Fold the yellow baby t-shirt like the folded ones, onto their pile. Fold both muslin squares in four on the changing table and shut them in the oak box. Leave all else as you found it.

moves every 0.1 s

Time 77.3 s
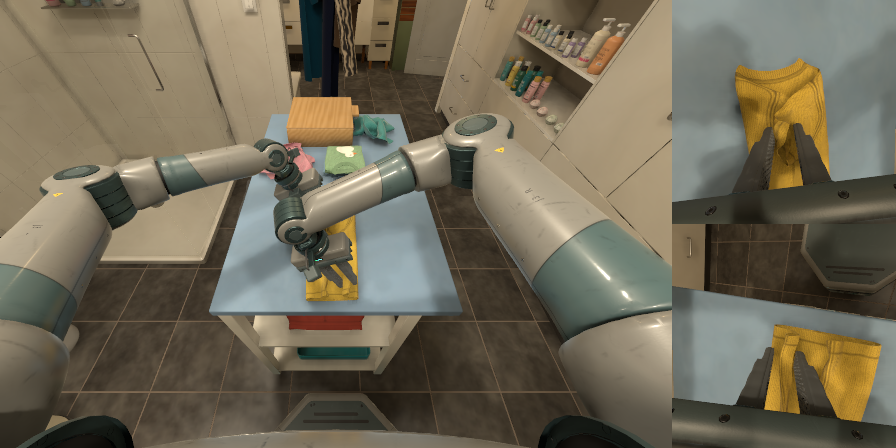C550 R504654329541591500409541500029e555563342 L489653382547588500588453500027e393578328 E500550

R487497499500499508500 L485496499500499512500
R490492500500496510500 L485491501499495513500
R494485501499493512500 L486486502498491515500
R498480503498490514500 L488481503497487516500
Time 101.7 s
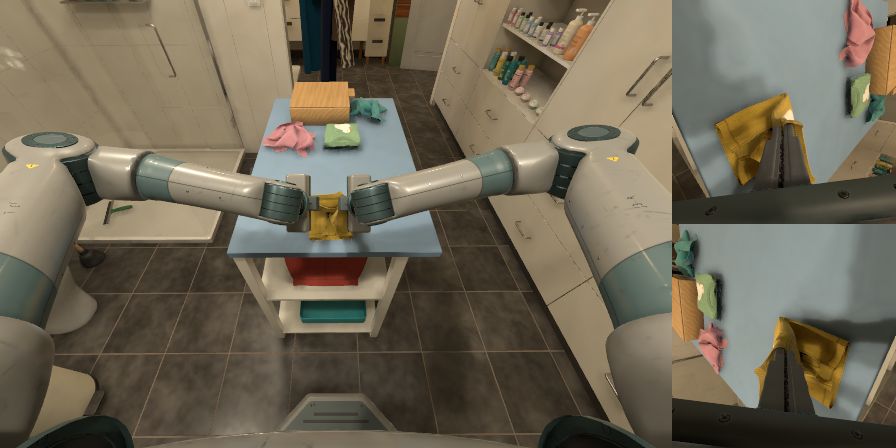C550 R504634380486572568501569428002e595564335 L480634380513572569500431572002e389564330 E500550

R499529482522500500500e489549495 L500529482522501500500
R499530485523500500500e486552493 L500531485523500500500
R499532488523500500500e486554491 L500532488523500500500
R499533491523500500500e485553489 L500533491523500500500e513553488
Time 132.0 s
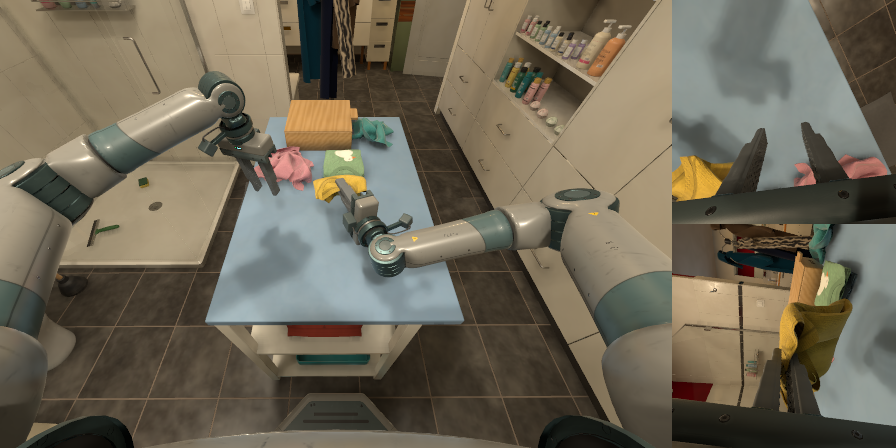C550 R498618387463508593500600491009e604587325 L448624384513599507409509541048e379572322 E500550

R503492524501499500500 L499493516505519494495
R503492523 L498493516505519494500
R503492523e501487504 L498493516505519495497
R504493525500499500500 L499493515505519495500
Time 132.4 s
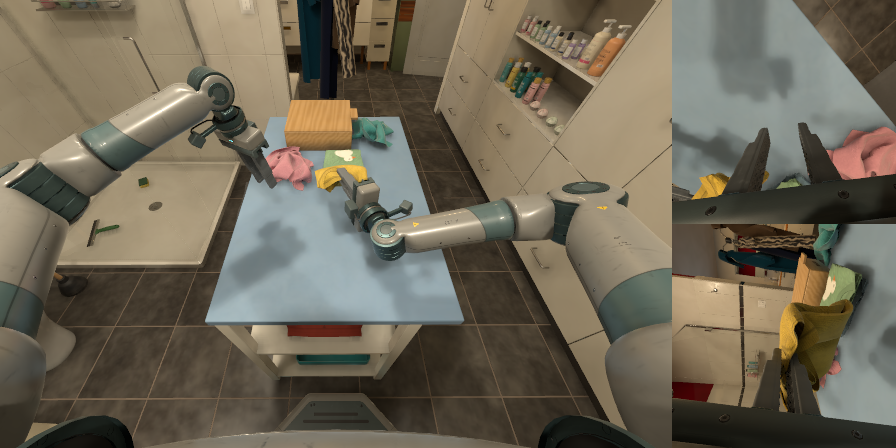C550 R499616395463508592500600492009e605584325 L448622390521597508422512561040e378572321 E500550

R504494527 L499493515505518495500
R504497530 L500495515506518495500
R503497534 L501495514507517496497
R503499537499500500500e494492506 L502496513509516496500
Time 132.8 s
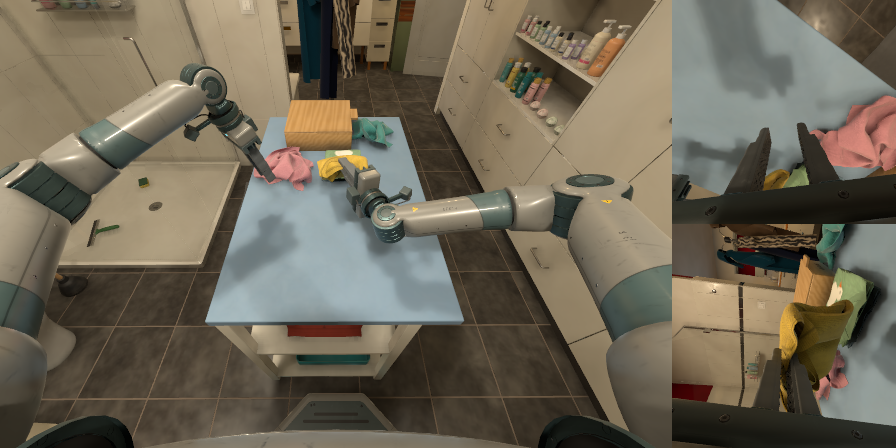C550 R500616406462508592500600491009e604581327 L448620395528595510437511577037e378572322 E500550

R503501539e490491508 L503496513509515496500
R504502540 L502497512509515496500
R504502541499500499500 L503496513509516496500
R504502541 L503497512509516496500
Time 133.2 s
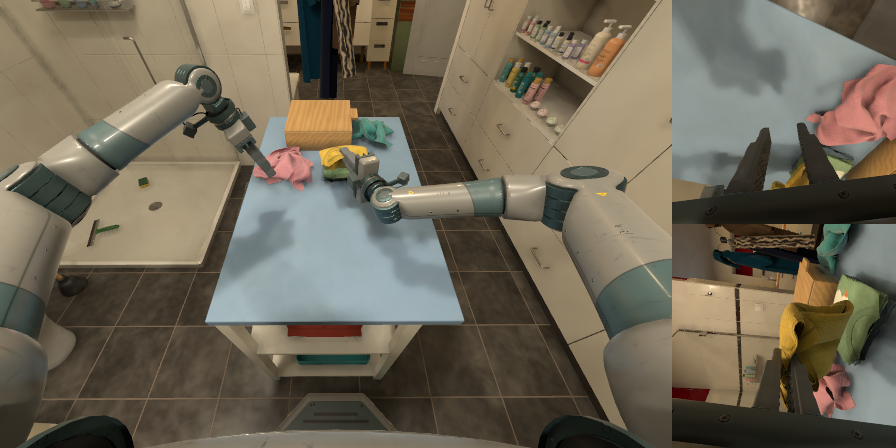C550 R501617421462510592501599490009e601579329 L448619400535593514453505588037e378573321 E500550

R503501541499500500500 L504496512509516496497
R503502540499500500500e483498508 L503496512509516496500
R504502540499500500500 L503495512509516496500
R504502540499500500500 L503496512508515496500
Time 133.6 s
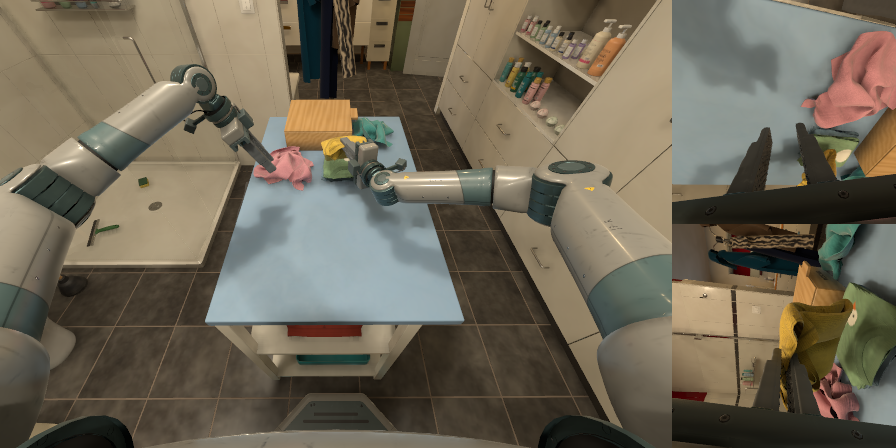C550 R502617435462511592501599489009e596578331 L449618404542589515471497596034e379574321 E500550

R504502540 L503496512508515496497
R504502540499500500500 L504496512509515496500
R504502540e472503509 L504496511509516497500e509500505
R504502540499500500500e469503509 L503496511509516497500e510499506
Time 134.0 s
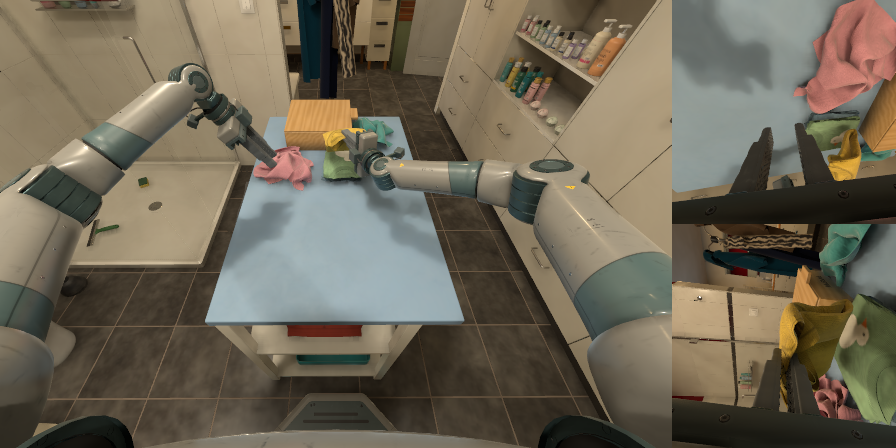C550 R503619449461512591501599487009e589579333 L450617409549586516488489599031e380575322 E500550

R504501538499501500500e468506507 L503496510508515497500
R503501526e475506505 L502497507506510497500
R502500513e484504503
Re493504500
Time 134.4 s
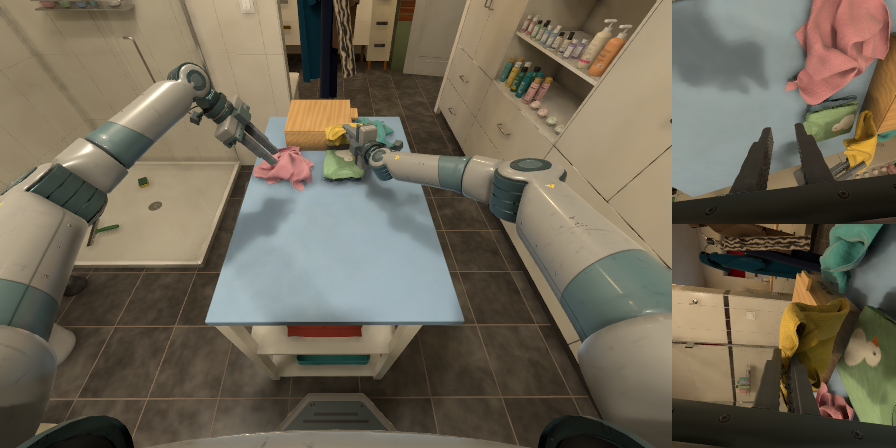C550 R504620458462513592500599486009e582580335 L451617411553583515499483599031e382575323 E500550

hold
hold
hold
hold
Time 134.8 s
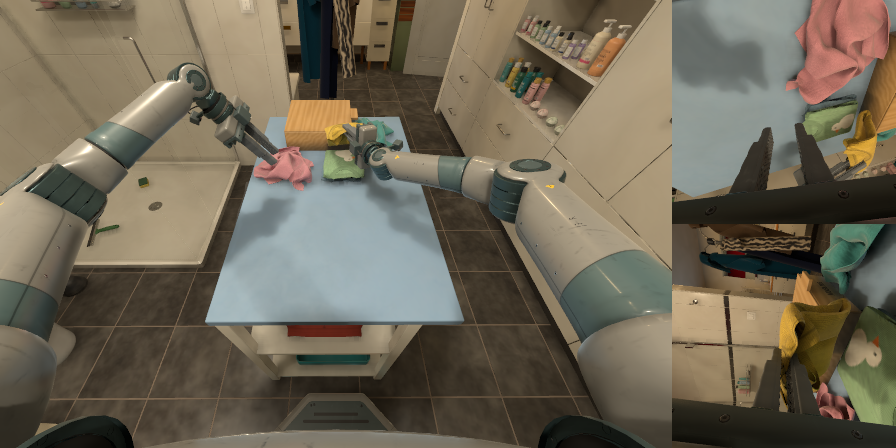C550 R504619458462513592500599486009e582580335 L451617411553583515499482598031e382575323 E500550

hold
R500497498
hold
hold
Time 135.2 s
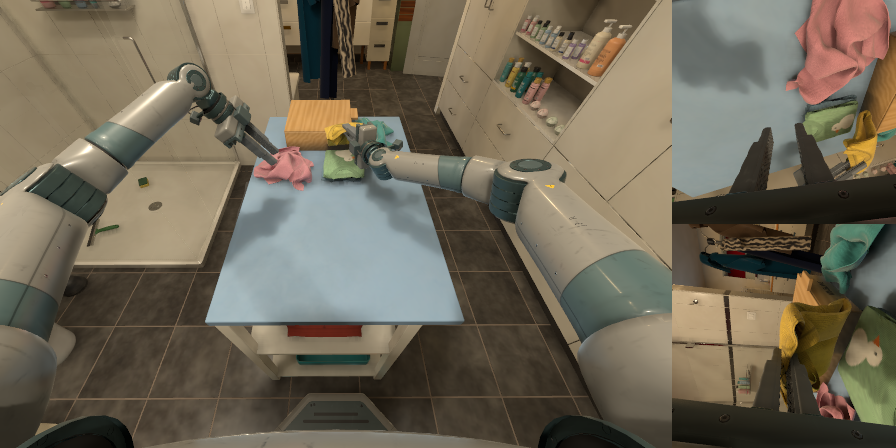C550 R504619458462513592500599486009e582580335 L451617411553583515499483598031e382575323 E500550

hold
hold
hold
hold
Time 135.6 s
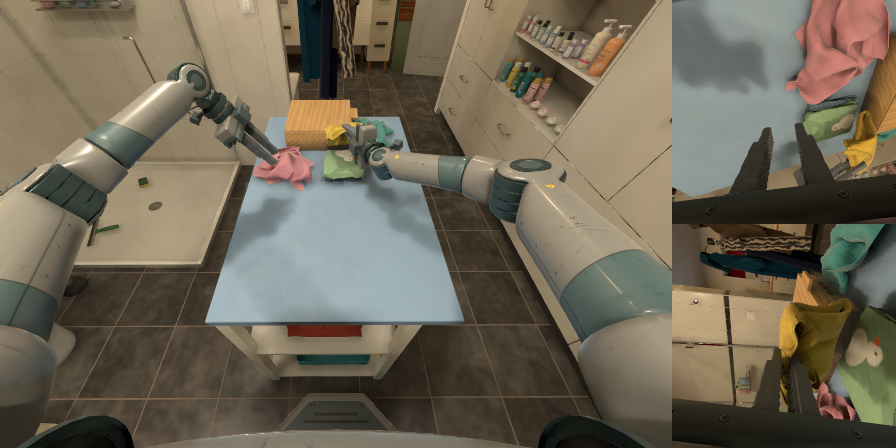C550 R504619458462513592500599486009e582580335 L451617411553583515499483598031e382575323 E500550

hold
hold
hold
hold
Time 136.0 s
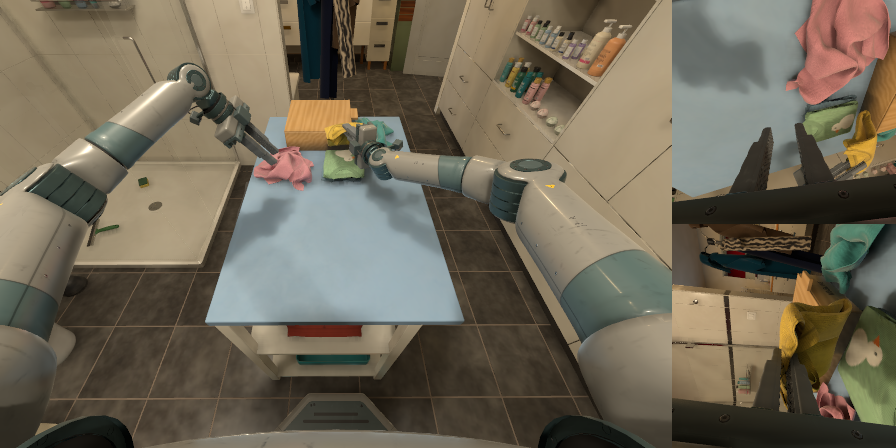C550 R504619458462513592500599486009e582580335 L451617411553583515499483598031e382575323 E500550

hold
R500504498
R500511497
R500517495
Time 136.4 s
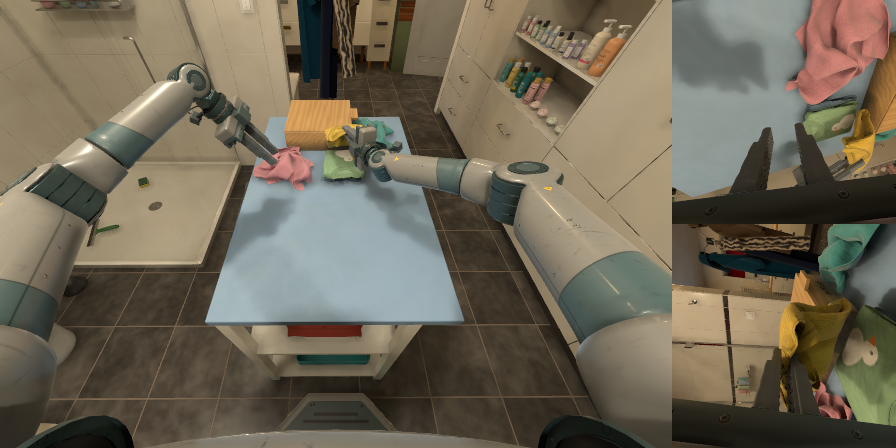C550 R504621458462513592500599486009e581581335 L451617411553583515499483598031e382575323 E500550

R500518493
R501517490499500500500
R501516487497500500500
R501516485496500500500
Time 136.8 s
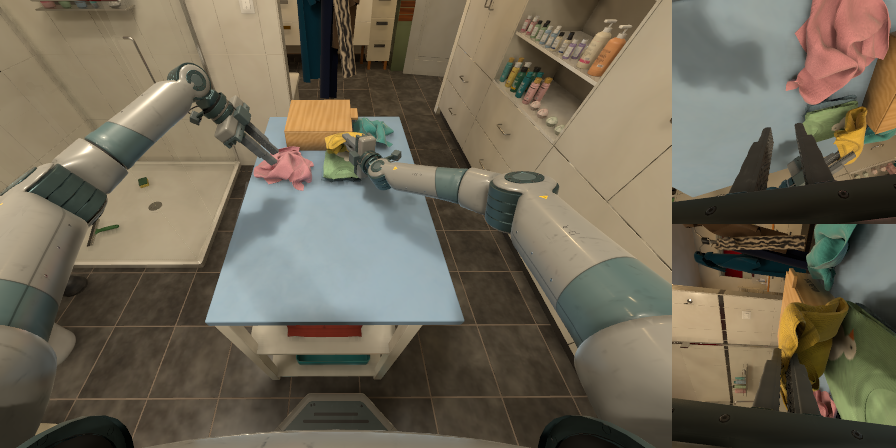C550 R504628455462515591500599484009e581585334 L451617411553583515499483598031e382575323 E500550

R500516483496500500500
R501516483495500500500e503498500
R501516483494500499500
R501517484493499499500
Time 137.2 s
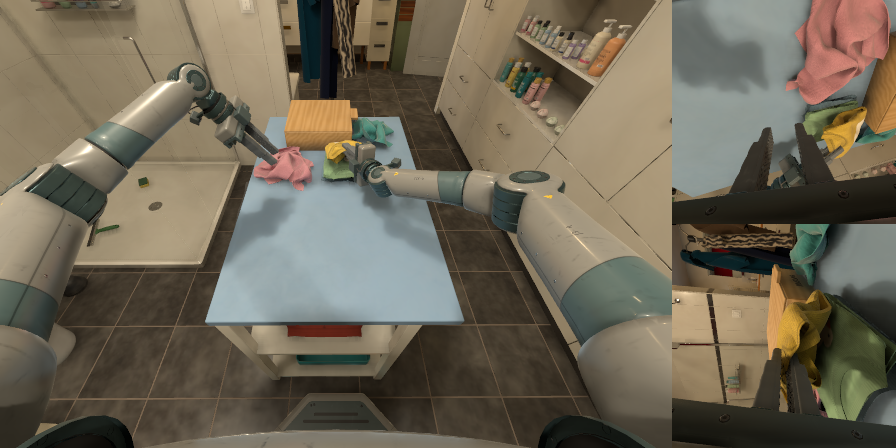C550 R504634450462520590501598478009e584585333 L451617411553583515499483598031e382575323 E500550

R501518484492500499500
R501518486492500500500
R501517487491500500500
R500517489491500500500
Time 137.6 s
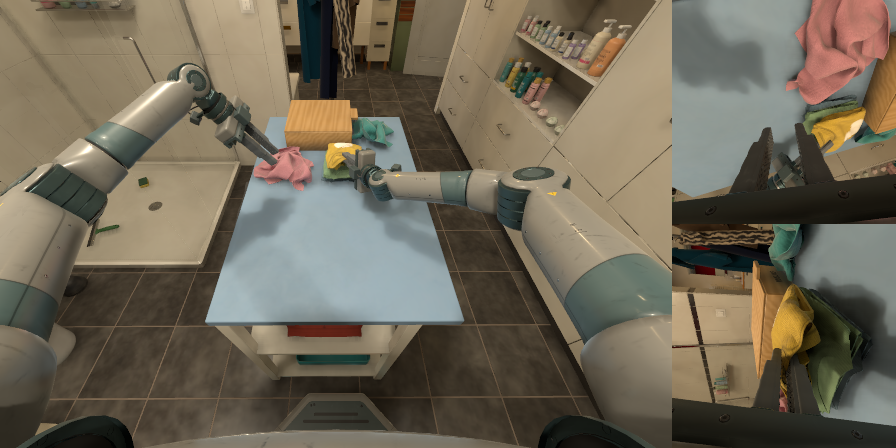C550 R504641445462529588501595469009e585583333 L451617411553583515499483598031e382575323 E500550

R500516490491500500500
R500514491493500500500
R500512493495500500500
R500511494496500500500
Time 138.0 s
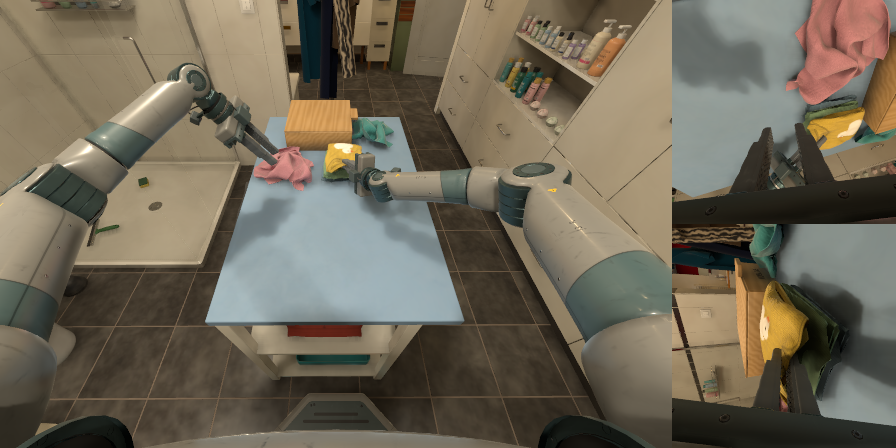C550 R504645443462535586501593462009e585581334 L451617411553583515499483598031e382575323 E500550

R500509496497500500500
R501507496
hold
hold
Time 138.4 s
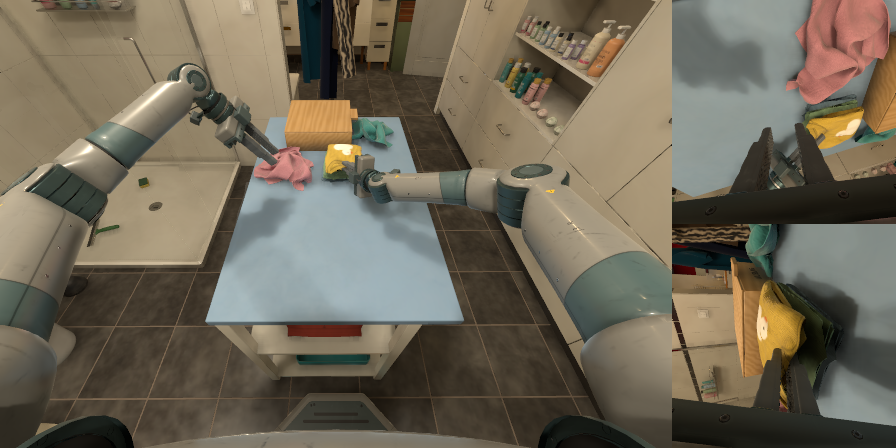C550 R504647443462536585501592461008e585582334 L451617412553583515499482598031e382576324 E500550

hold
hold
R501503499
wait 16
R501499499
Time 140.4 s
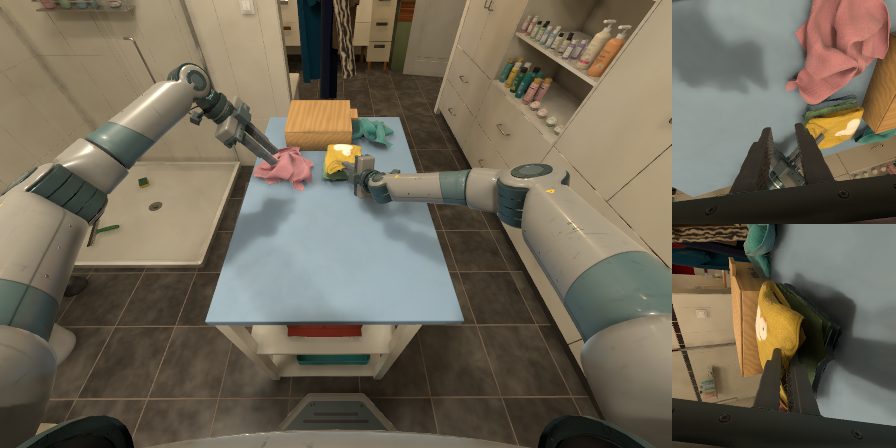C550 R504647442462537585501592460008e585582334 L451617412553583515499483598031e382575324 E500550

R501496499499500499510
R501494499499500499503
R501495499499500500506
R501495500
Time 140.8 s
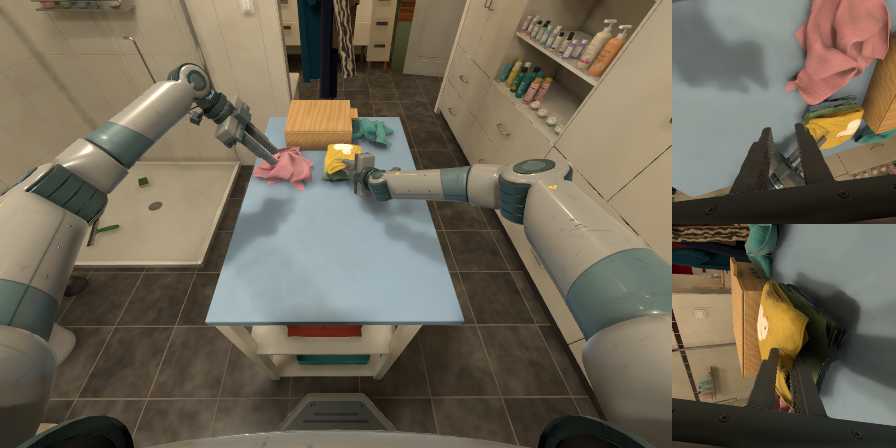C550 R504646442463538585502592460016e585579335 L451617411553583515499483598031e382575323 E500550

R501494499
R503496493
R506496486e509494499
R509497481e514494497
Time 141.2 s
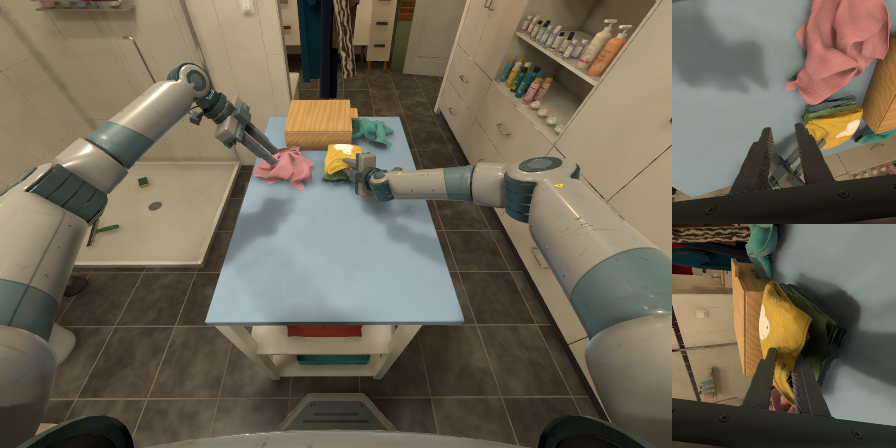C550 R504645441462538585501591460022e587578334 L451617411553583515499483598031e382575323 E500550

R510497479e517495495
R510498479
R509498479
R509498479
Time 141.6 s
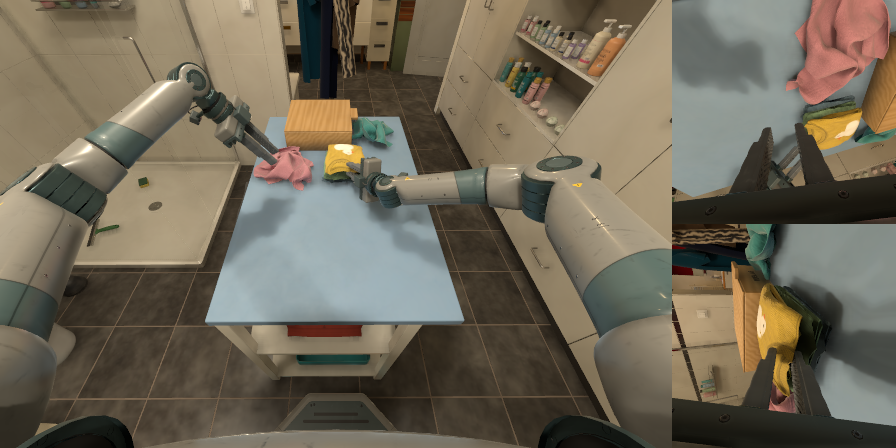C550 R508644433463538585501592460022e593577333 L451617411553583515499483598031e382575323 E500550

R509497479500499500503
R510491478
R510484477500500500503
R510478477500500500500
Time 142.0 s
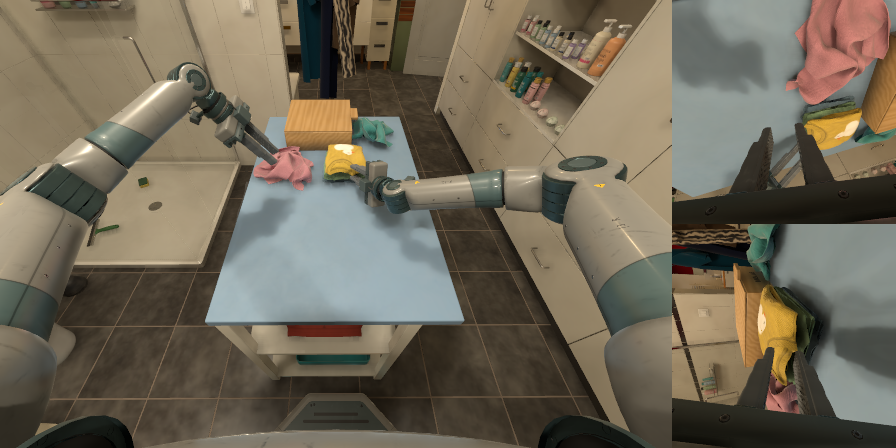C550 R511642427462538584502591460028e600575330 L451617411553583515499483598031e382575323 E500550

R510476477
R510475477e518480495
R510477478
R507483484
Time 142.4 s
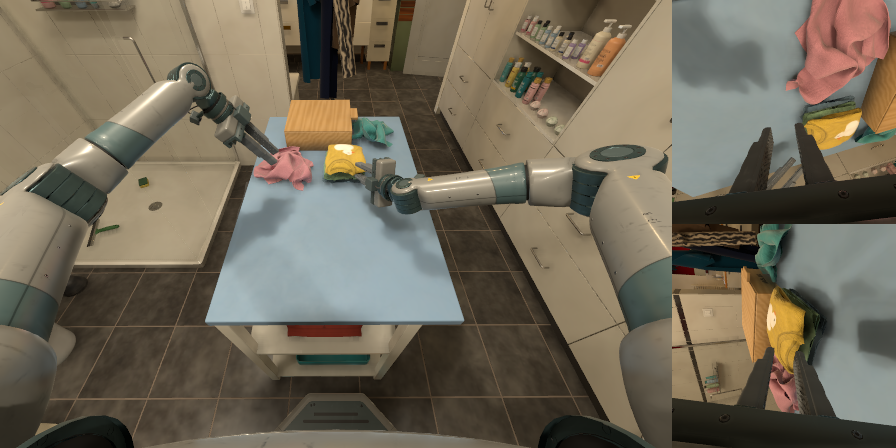C550 R514633419462538584502591460028e607568328 L451617411553583515499483598031e382575323 E500550

R504492491500500500503
hold
hold
hold
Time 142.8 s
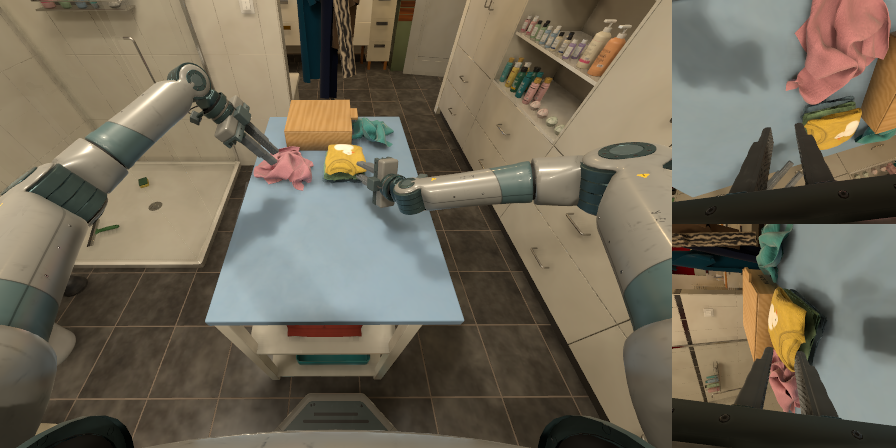C550 R515632417462538584502591460031e609567328 L451617411553583515499483598031e382575323 E500550

hold
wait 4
R500497503503499493503
R499495506506498487505
R498493509509498482500
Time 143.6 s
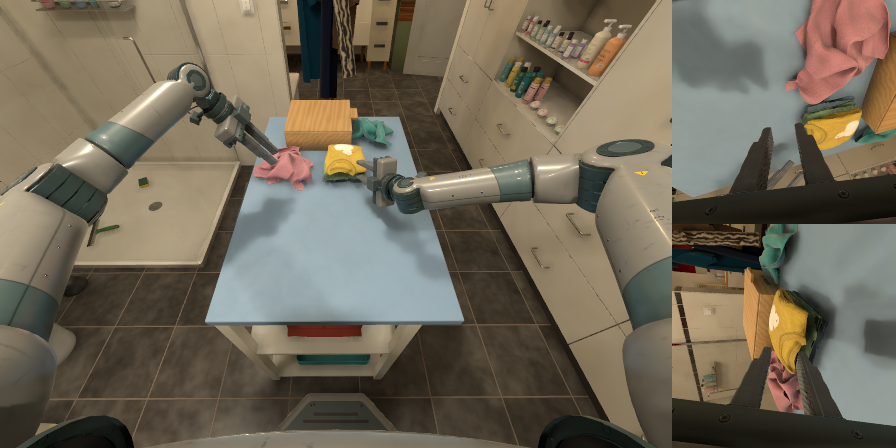C550 R515632419464538585507592462036e607565329 L451617411553583515499483598031e382575323 E500550

R497494510509498481503
R498494510509498481500
R498494510509497480503e477484512
R499493510509497480500e478484511
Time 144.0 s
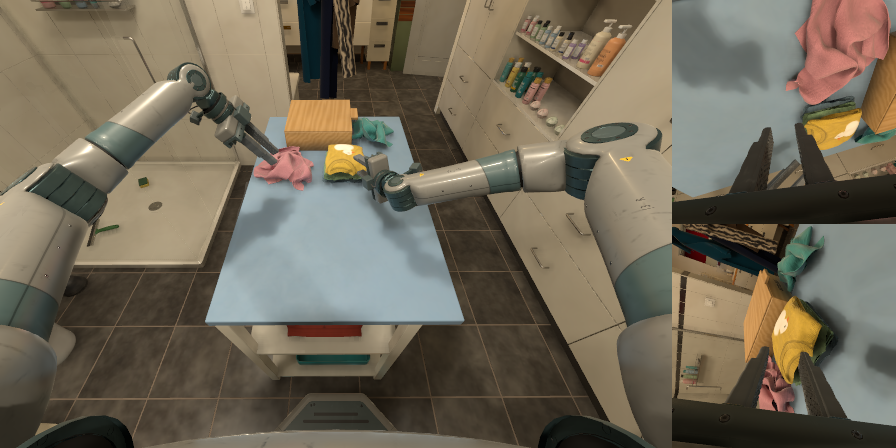C550 R514630422469536588526592471042e601561332 L451617411553583515499483598031e382575323 E500550

R498493510510497480503e476487511
R499493510510498481500e481494508
R498493510510498481500e484501506
R498493510509498481500e486503505
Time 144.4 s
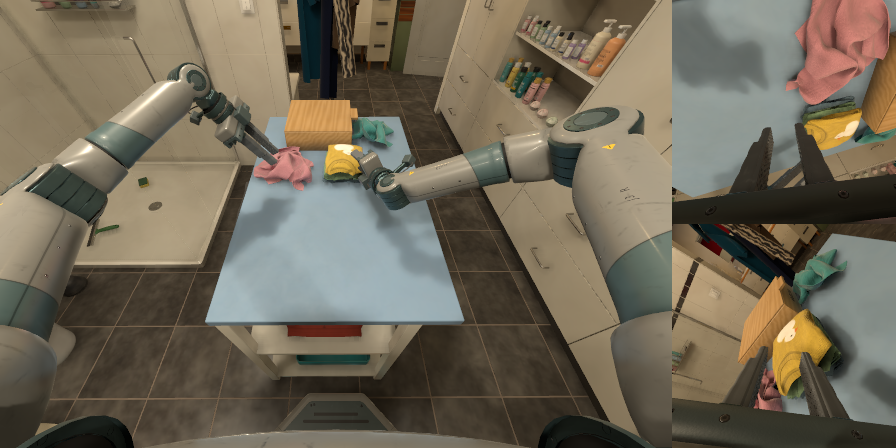C550 R514629426474532591548586483045e594557335 L451617411553583515499483598031e382575323 E500550

R498493510509498481505e485504505
R498494511509498481500e482503506
R497495512509497481500e484506505
R496498515509498481500e484512504
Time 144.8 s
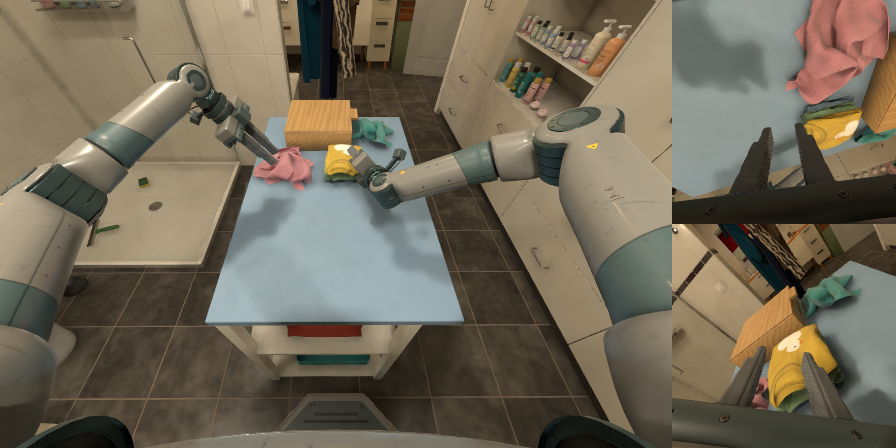C550 R512627430479527594569572495050e589558337 L451617411553583515499483598031e382575323 E500550

R495501518508499481504e482517504
R494504521507500482500e474516506
R494506523507500482500e473516505
R493505524507499483500e470516506
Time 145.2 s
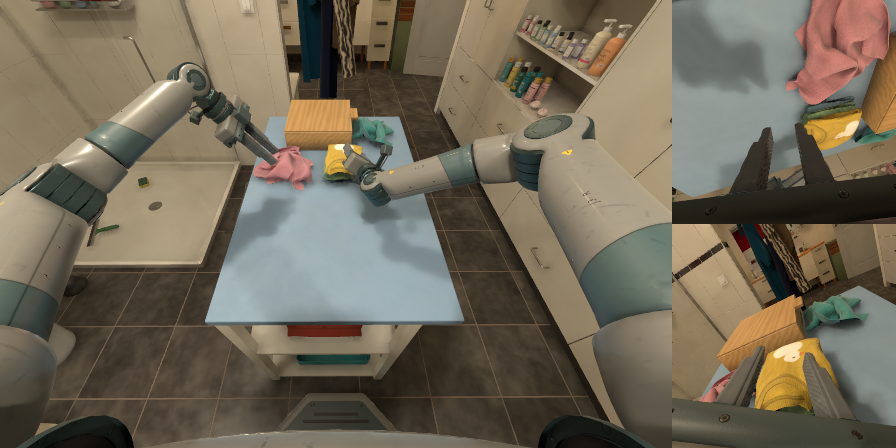C550 R510628437483523596583556501054e583562338 L451617411553583515499483598031e382575323 E500550

R493506524507499482504e471519504
R493506524507499482500e469518504
R492506524507500482500e468521502
R493506524507500483500e470525500
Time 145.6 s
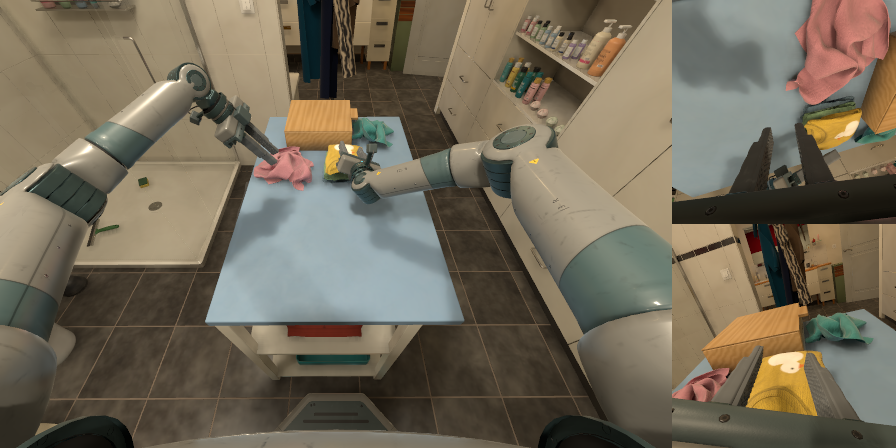C550 R507630446486518597593537506058e573568340 L451617411553583515499483598031e382575323 E500550

R493506524507500483504e470528498
R493506524506500483500e467526498
R493506523507500482500
R493506522507499482500
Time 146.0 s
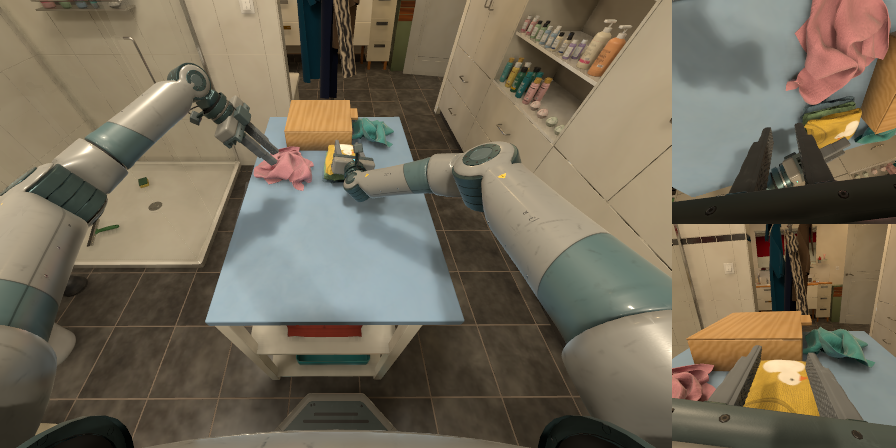C550 R505633455489513599598516508062e563576339 L451617411553583515499483598031e382575323 E500550

R494507519507499483500e465528493
R496507514504500488500e472527492
R499509508502500494503e478524493
R500510503
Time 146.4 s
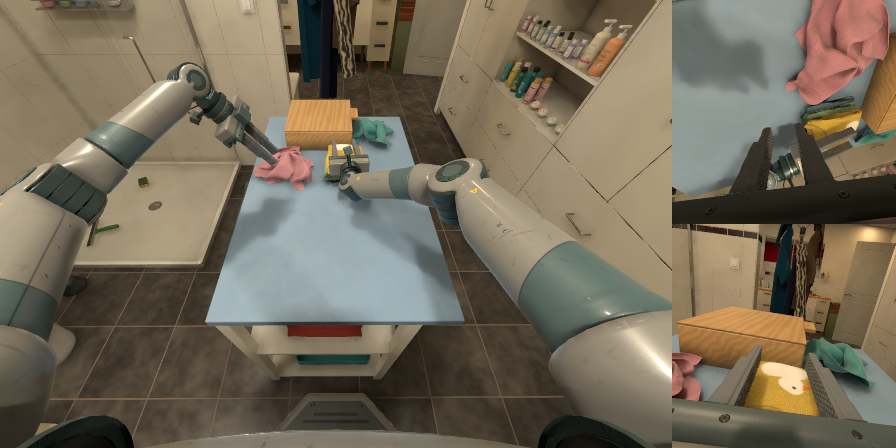C550 R503636461491509599600500509062e554583337 L451617411553583515499483598031e382575323 E500550

R501512500
R500512498
R501512498
R501508498
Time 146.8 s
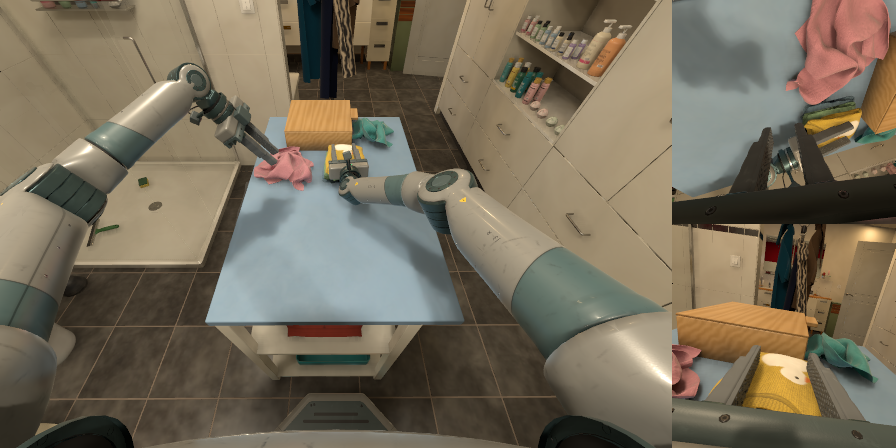C550 R502641461490509599600500510065e551588336 L451617411553583515499483598031e382575323 E500550

R502503498500501500497
hold
hold
hold
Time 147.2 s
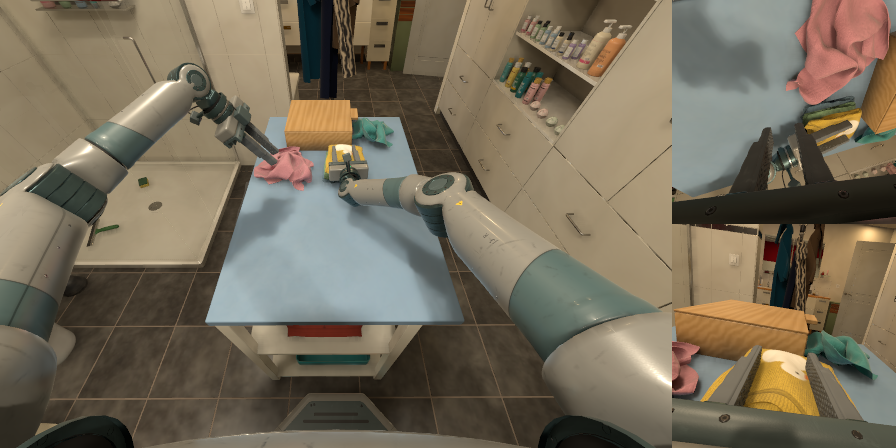C550 R503642461491509599600500509062e550589335 L451617411553583515499483598031e382575323 E500550

hold
hold
R501498498500499500503
hold
hold
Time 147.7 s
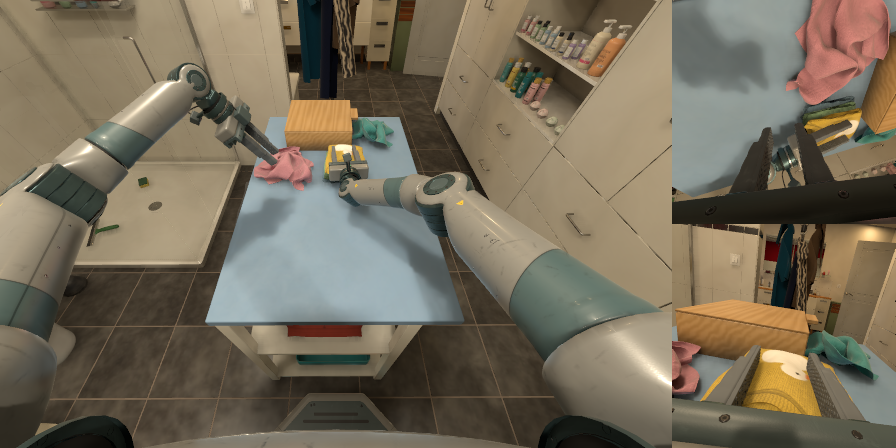C550 R503642461490509599600500510065e550589335 L451617411553583515499483598031e382575323 E500550

R501502498500500500497
R501505498
R501506498
hold
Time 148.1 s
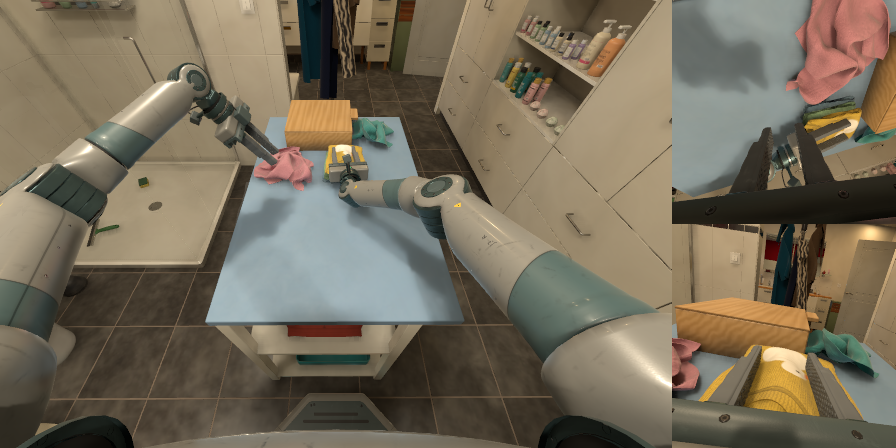C550 R503643461490509599600499510062e549590335 L451617411553583515499483598031e382575323 E500550

hold
R501500499501500501500
R501500499501500501503
R501499498
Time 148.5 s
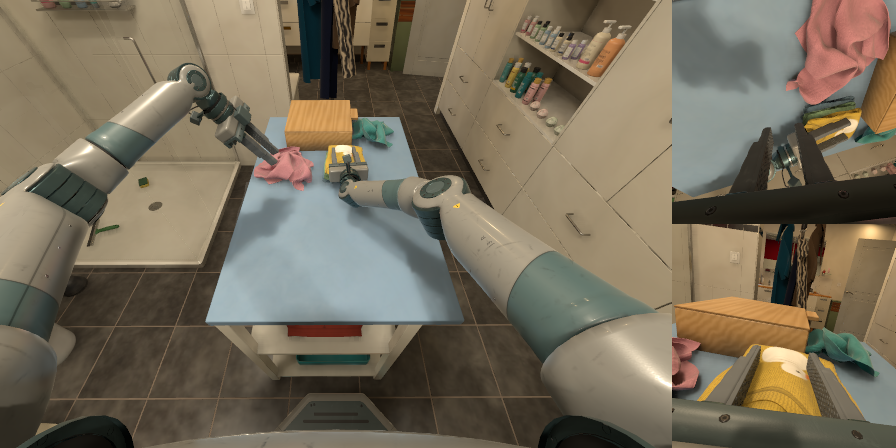C550 R503644462491510599600500510065e549590335 L451617412553583515499483598031e383575323 E500550

R501499498501500500497
hold
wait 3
R501499498501500501500
R501500498501500501503
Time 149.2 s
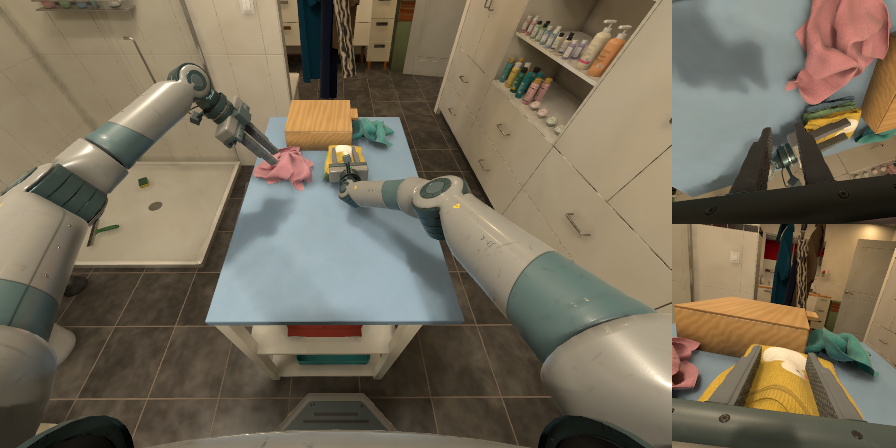C550 R503644462491510599600500509062e549590335 L451617411553583515499483598031e382575323 E500550

R501502498
R501504498
hold
hold
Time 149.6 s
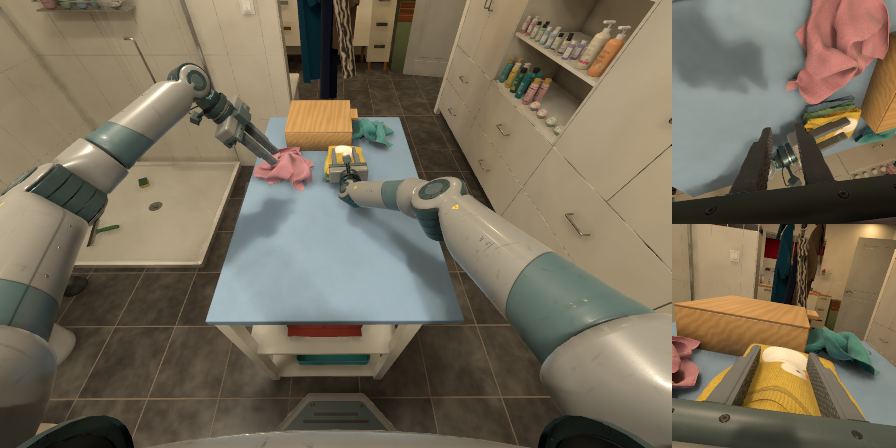C550 R503644462491510599600500509065e548591335 L451617412553583516499482598031e383575324 E500550

hold
hold
R501500498
hold
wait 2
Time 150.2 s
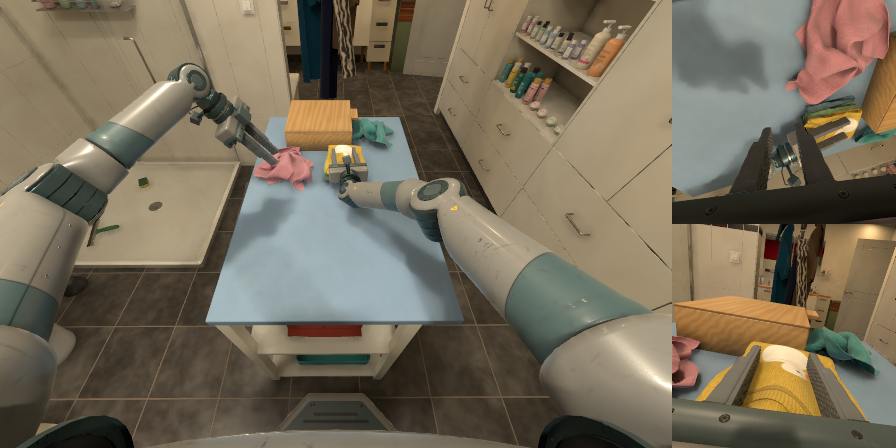C550 R503644462491510599600500509065e548591335 L451617412553583515499483598031e383575324 E500550

hold
R501503498
R501504498501500500497
R501505498
hold
